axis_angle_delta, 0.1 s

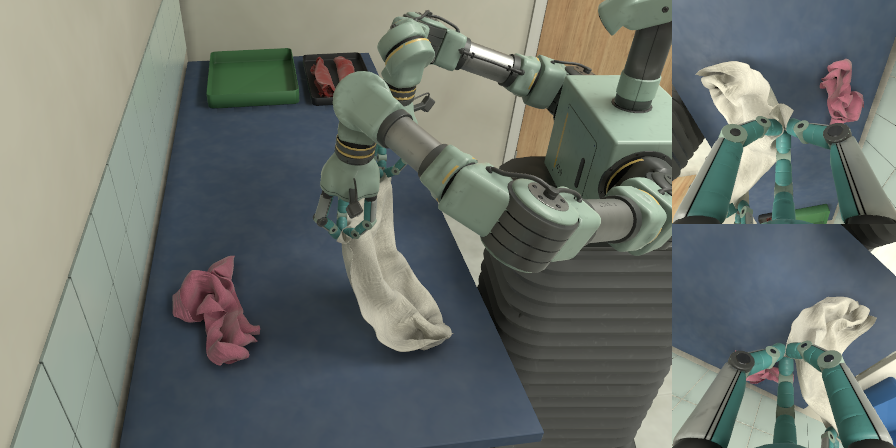R 474 28 275, 11 -5 -99, -17 98 -7, 1, tips 0 -5 147, 7 6 146, -8 7 147. L 552 221 276, 12 -5 -99, 84 54 7, 2, tips 0 10 144, 7 -4 143, -7 -5 143. Base. Camera 559 990 874, 0 -80 -61, -100 0 0

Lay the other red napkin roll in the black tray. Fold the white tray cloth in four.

right position: 0.0 -1.0 4.0; rotation: -0.33 -0.67 0.67 4.5; gripper: 5.0; thumb: 0.0 3.4 -2.7; index: -3.9 -2.4 -4.0; middle: 3.8 -2.5 -4.1
left position: 0.0 -0.7 4.0; rotation: -0.26 -0.78 -0.57 4.1; gripper: 0.0; thumb: 0.0 -1.3 -0.8; index: -1.6 1.0 -1.1; middle: 1.7 1.1 -1.3
base: 0.0 0.0 0.0
